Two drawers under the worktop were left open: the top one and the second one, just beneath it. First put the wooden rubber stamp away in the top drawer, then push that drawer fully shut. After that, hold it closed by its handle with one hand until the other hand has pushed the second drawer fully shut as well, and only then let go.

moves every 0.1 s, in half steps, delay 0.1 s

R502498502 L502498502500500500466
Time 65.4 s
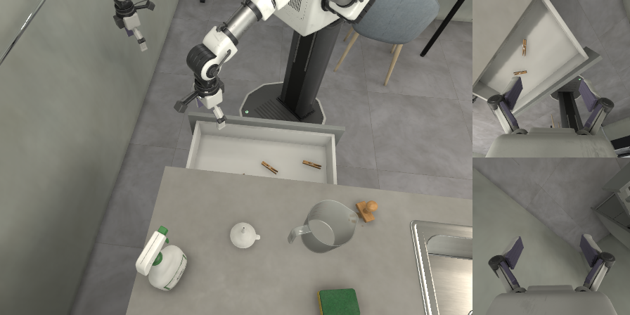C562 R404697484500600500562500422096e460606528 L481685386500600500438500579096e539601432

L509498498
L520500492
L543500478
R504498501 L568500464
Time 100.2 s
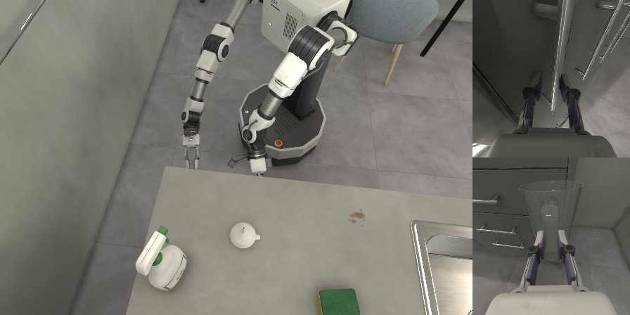C562 R454779391506530405400500494020e480716499 L524745348515569429508570571032e552643415

R503494494 L499498504
L497488514
L494470531
L489448555502500502500
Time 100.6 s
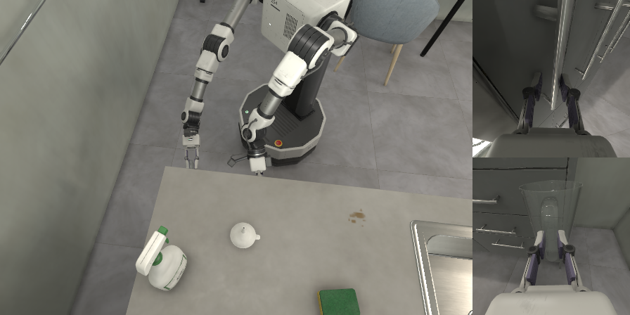C562 R454779391506530405400500494020e480716499 L524744349515569429508570571032e552642415

R506494501 L488436571511502508500
R508494514 L486432581521502516500
R510490534500498498500 L487434577528502524500
R513484560499490496500 L485430568529502528500
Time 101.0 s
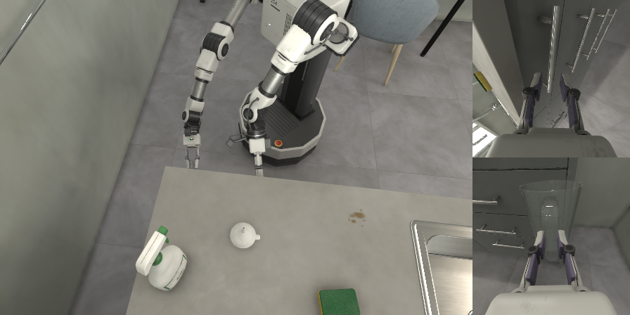C562 R455779392505530405400501495020e480713498 L521732363508576436503564576032e554629425

R516460566497480493500 L483428556529504530500
R522432557495470493500 L477428544529504530500
R527408542493464495500 L478432530528504532500
R529396528491462494500 L479434516528504532500
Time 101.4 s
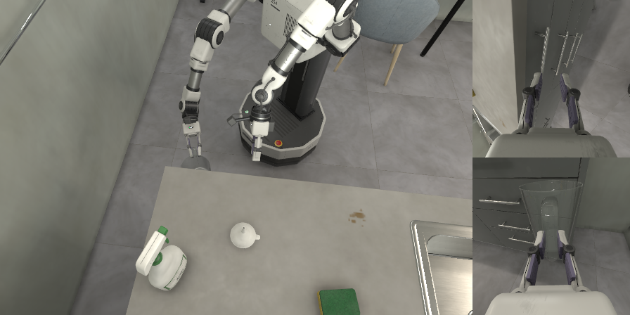C562 R458769403520528406402504480020e475697498 L517718374491587452494548587032e567616432

R533390519489460496500 L480436510526506532500
R531386516488460498500 L480436510526506534500
R531384516486460497500 L479436512526506534500
R530382514486462497500 L479434512524506533500
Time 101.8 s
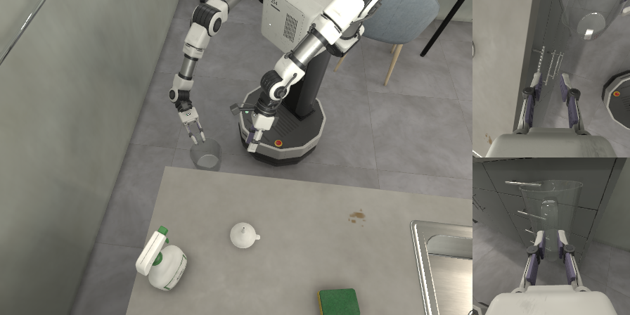C562 R464748406545521413411504455020e474682499 L513706376469590469488529595032e581612431

R531382510487462495500 L477434512524506533500
R529384506487462495500 L477434512526506532500
R528388503489462496500 L479436512527506530500
R526398503491466494500 L480438508525504527500
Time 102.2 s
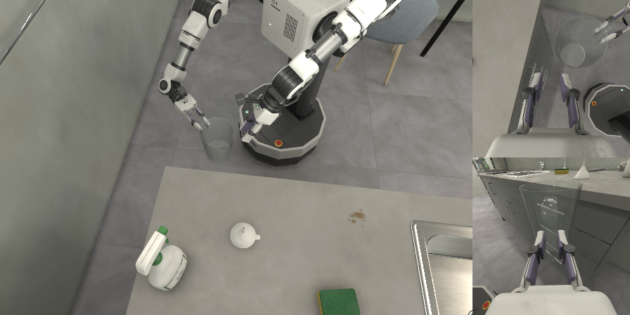C562 R471725407567514427426501433020e474674500 L508693377449585486488509599032e592612428

R520416502493472495500 L484448507522504523500
R514440503493482495500 L489462504515504515500
R507468503496490497500 L493478503509502508500
hold
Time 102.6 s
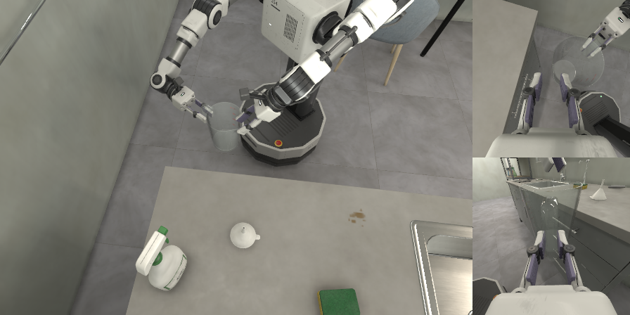C562 R474710406579509439439500421020e474675500 L505684378438579498490494599032e597613426

hold
L501498504
R501496504
R501496504498500498500
hold
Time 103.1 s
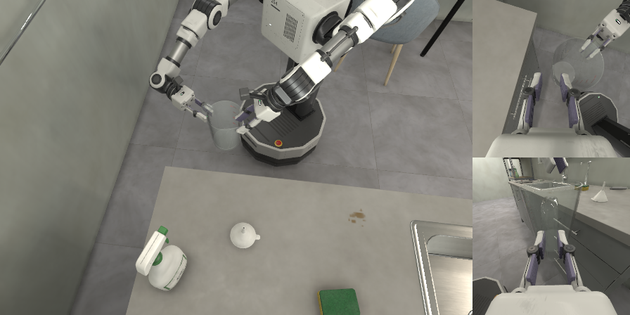C562 R475709406579509440439500420020e474675500 L505683378438578499490493599032e597613426

hold
L499498506
hold
hold
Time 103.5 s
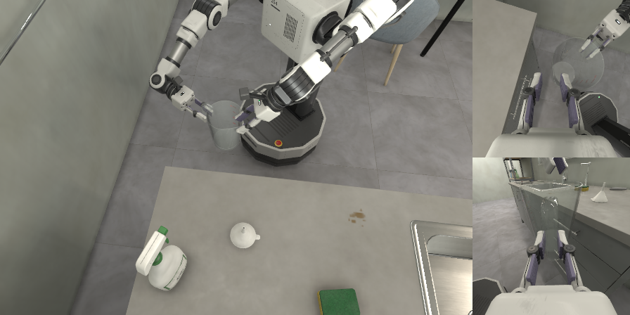C562 R475709406579509440440500420020e474676500 L505683378438578499490493599032e597613426

hold
L495506503500500500508
L487516504498498500500
L475530505
L466540506
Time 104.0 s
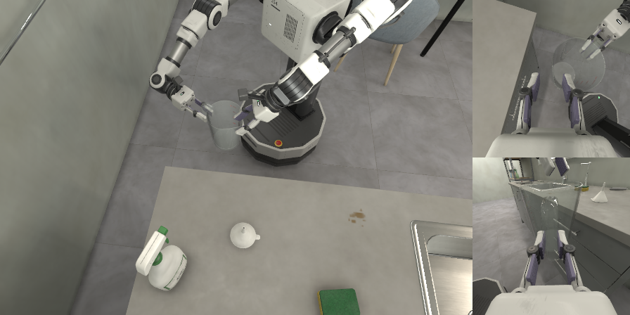C562 R475709406579509440439500420020e474675500 L504685378438578499490494599040e595613426

L464544505
L467540502498498502500
L475532501
L483522503
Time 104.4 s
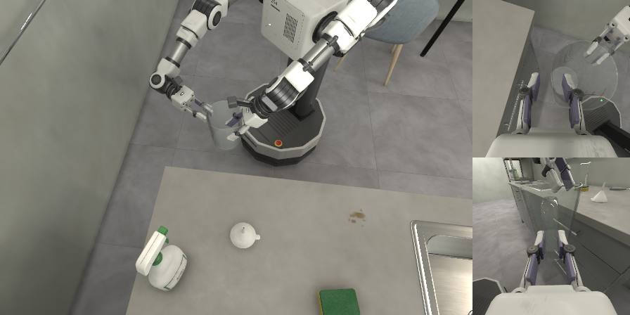C562 R474709406579509440439500420020e474675500 L496694379438578497489494599040e586615425

L491510504
hold
hold
L502496502500500500460
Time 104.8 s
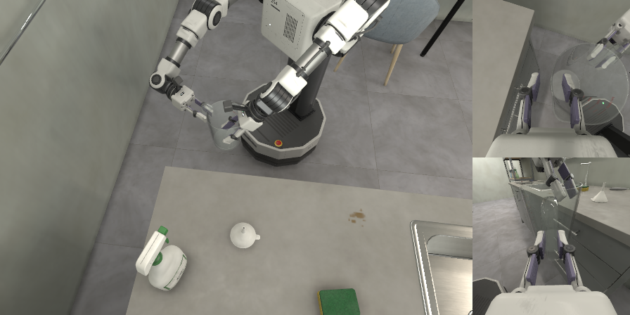C562 R475709406579509440439500420020e474675500 L494697379438578497489495599040e582616424

hold
hold
hold
hold
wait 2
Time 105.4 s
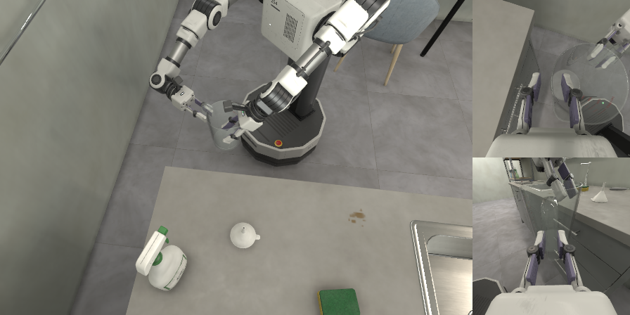C562 R474709406579509440439500420020e474675500 L494697379438578497489495599029e582616424

hold
hold
hold
R501500506498500500540
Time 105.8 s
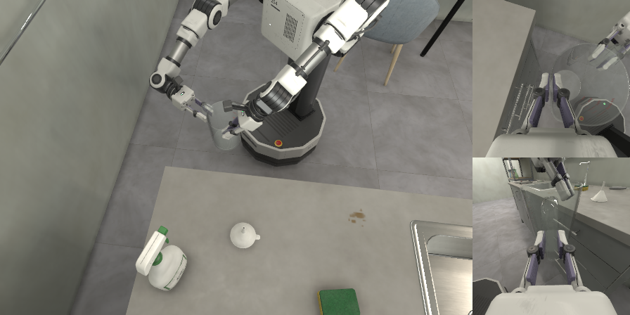C562 R475709406579509439439501421020e474675500 L494697378438578495487496599005e582616425

hold
R501498504 L501496504502502500500
hold
R501496506 L502496502
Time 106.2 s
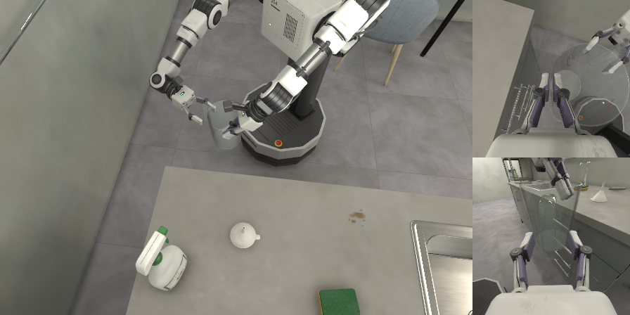C562 R475709406579509439439500421060e474675500 L494697379438578497489495599005e582616424

R494496511 L513496494
R482494519 L525494485
R468494530 L549490469508496502500
R458494537 L566482454513490505500
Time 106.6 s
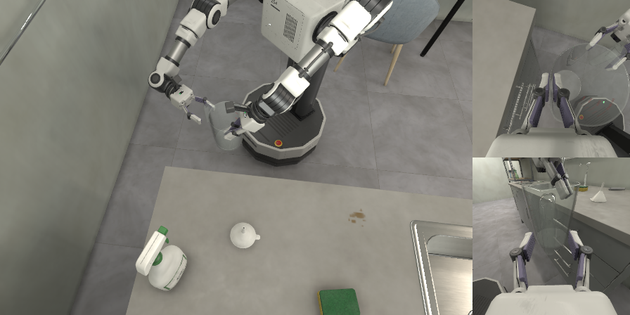C562 R473709407579508439439500421060e473675500 L496697377438578497489495599005e585617423

R463494536 L581470440517484505500
R475494526 L584460435515482505500
L585452431513480505500
R497498507 L581450428509478504500
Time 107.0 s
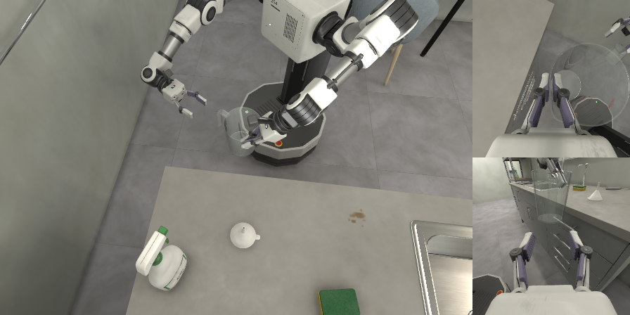C562 R465708413579508439439500421060e468673504 L511692365435576500481484597005e602622415

L578452425504478503500
L576454423502476502500
L579456420500474502500
L579460418498474500500
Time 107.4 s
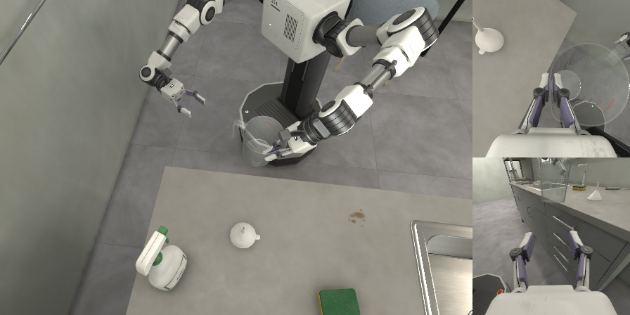C562 R464708414579508439439500421060e468674504 L527683350433574493468479592005e616627411

L580464416498472500500
L577470417498470498500
L580474416496468497500
L582480414494468497500
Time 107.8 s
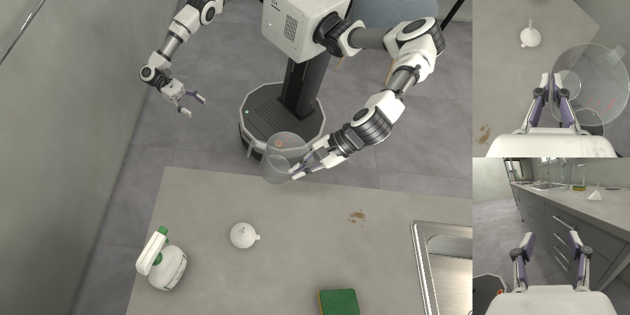C562 R465708414579508439439500421060e468674504 L543676332436574481451480585005e622632409

L582486412493466495500
L580494414493464493500
L578502413491462492500
L576512415491462492500
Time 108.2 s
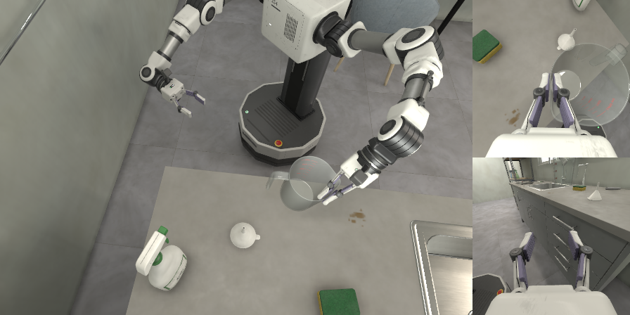C562 R465708414579508439439500421060e468674504 L560674314445576465433485572005e622637406

L565530425492464490500
L550544442494470489500
L526546468495480493500
L510538492
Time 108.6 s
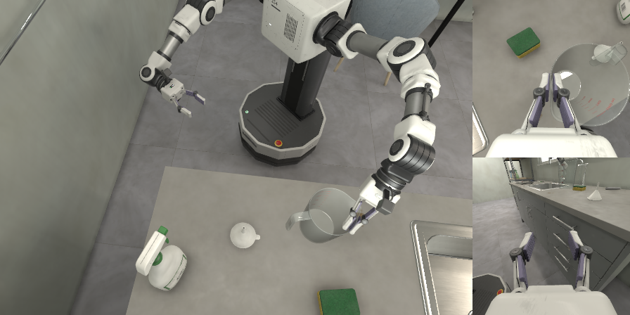C562 R465708414579508439439500421060e468674504 L573681298460577450417493555005e618642401

L501530504
L500520508
hold
L499502506
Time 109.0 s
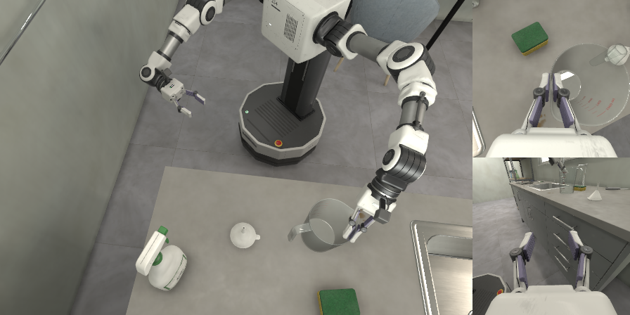C562 R465708414579508439439500421060e468674504 L574688296463576447415494552005e619644400

hold
L501496506
hold
hold
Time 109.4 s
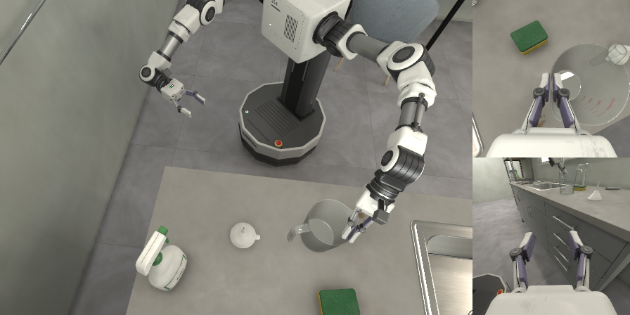C562 R465708414579508439439500421060e468674504 L574689296463577447415494552005e619644400

hold
R502498509 L501496506
hold
hold
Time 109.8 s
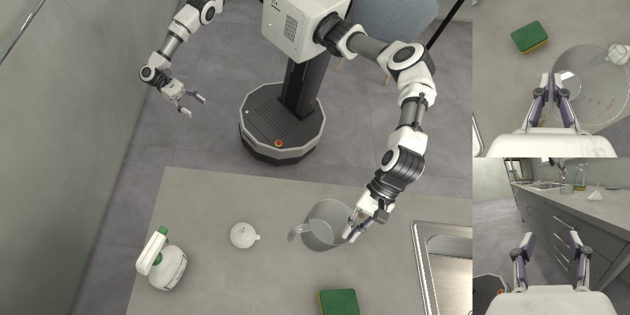C562 R465708414579508439439500421060e468673504 L574689296463577447415494552005e620644400

R501496504
L501496506
hold
L501496506500500500534
hold
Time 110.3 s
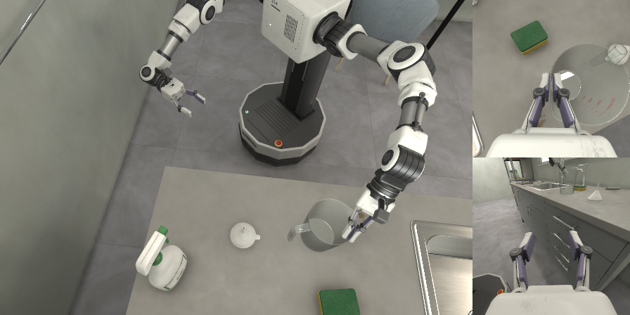C562 R465708414579508439439500421060e468673504 L574688296463577447415494552006e620644400

hold
hold
hold
hold
L502494509
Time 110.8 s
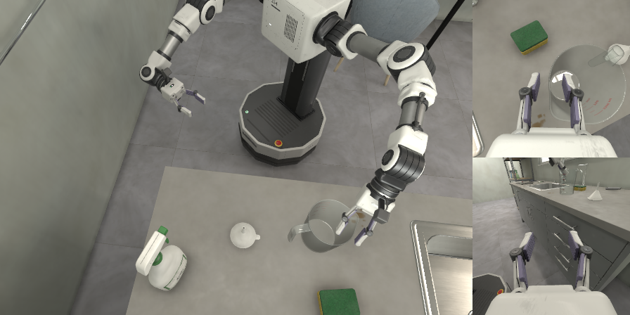C562 R465708414579508439439500421060e468673504 L574688296463577448415494552040e620644400

L506486513
L514472523
L522454535
L528442542500500500520
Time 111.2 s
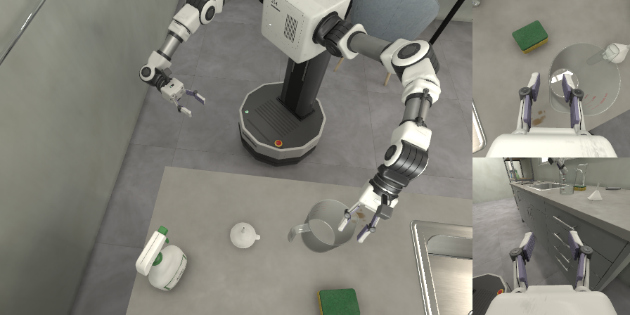C562 R465708414579508439439500421060e468673504 L576685299463577448415494552040e622643401

L528438544
L525448539
L517464528
L511480518
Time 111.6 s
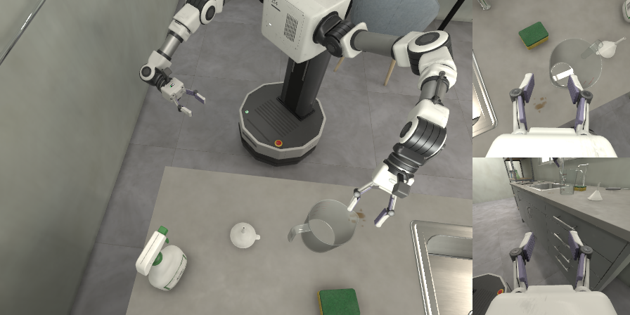C562 R465708414579508439439500421060e468673504 L581674306463576447415494552060e632640407

hold
L501496506
hold
hold
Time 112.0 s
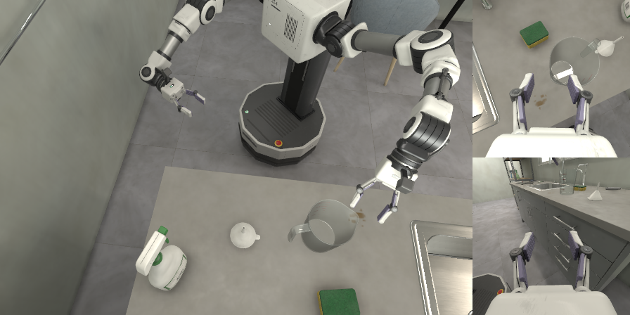C562 R465708414579508439439500421060e468673504 L582673307463577448415494552060e634640408

hold
hold
hold
hold
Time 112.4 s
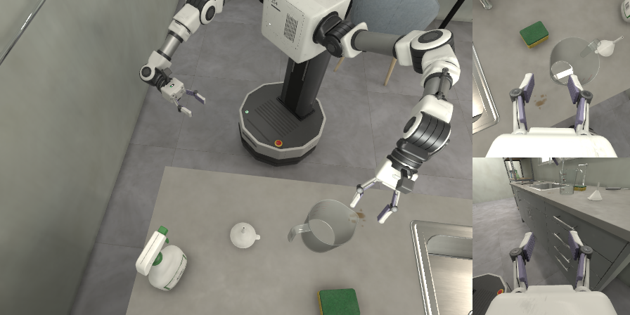C562 R465708414579508439439500421060e468673504 L582673307463577448415494552060e634639408

hold
hold
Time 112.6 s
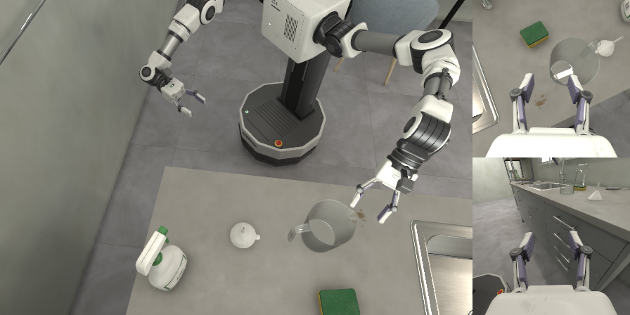C562 R465708414579508439439500421060e468673504 L582673307463577448415494552060e634639408

hold
hold
hold
hold
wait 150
done
